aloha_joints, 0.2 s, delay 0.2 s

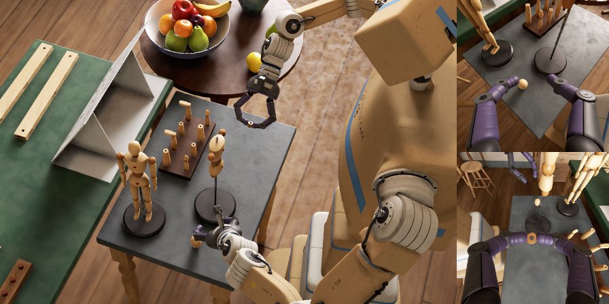R joints 17 54 -41 95 -45 14 118, 351 -208 966, 23 80 -56, 96 -27 0, 11, tips 0 -16 130, 0 12 130. L joints 28 30 -60 85 -29 -17 130, 411 73 895, 37 -63 -68, -84 -54 3, 44, tips 0 30 146, 0 -30 147. Torso joints 667. Base. Camera 292 918 2464, 6 -57 -82, -99 -14 3
[0.486, 0.520, -1.041, 1.488, -0.500, -0.302, 2.270, 0.35, 0.000, 0.030, 0.146, 0.000, -0.030, 0.147, 0.304, 0.951, -0.710, 1.663, -0.788, 0.237, 2.054, 0.09, 0.000, -0.016, 0.130, 0.000, 0.012, 0.130, 0.667, 0.000, 0.000, 0.000]

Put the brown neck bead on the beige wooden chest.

[0.448, 0.334, -1.087, 1.215, -0.290, -0.448, 2.272, 0.35, 0.000, 0.030, 0.146, 0.000, -0.030, 0.147, 0.637, 0.835, -0.743, 1.700, -1.064, 0.187, 2.232, 0.00, 0.000, -0.012, 0.128, 0.000, 0.006, 0.128, 0.667, 0.000, 0.000, 0.000]
